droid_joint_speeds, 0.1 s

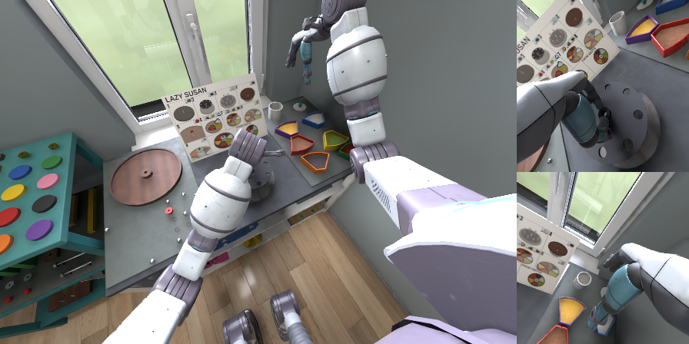R joints 68 32 -1 96 33 -99 4, 809 -437 323, -1 0 -100, 100 0 -1, 119, tips 21 -14 152, 30 130 154, 6 130 155. L joints 49 1 -46 112 -5 -104 35, 588 -134 89, -10 7 -99, -98 14 11, 11, tips 25 -34 134, 26 -76 136, 9 -56 78. Torso joints 436. Base. Head -22 56. Camera 202 -26 672, 51 -20 -83, -37 -93 0

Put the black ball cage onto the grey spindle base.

[0.00, 0.00, 0.00, 0.00, 0.00, 0.00, 0.00, 0.00, 0.000, 0.000, 0.000, 0.000, 0.000, 0.000, 0.000, 0.000, 0.000, -0.03, 0.02, -0.01, -0.03, -0.01, 0.06, 0.01, 1.00, 0.000, 0.000, 0.000, 0.000, 0.000, 0.000, 0.000, 0.000, 0.000, 0.000, 0.000, 0.000, 0.00, 0.00, 0.00]
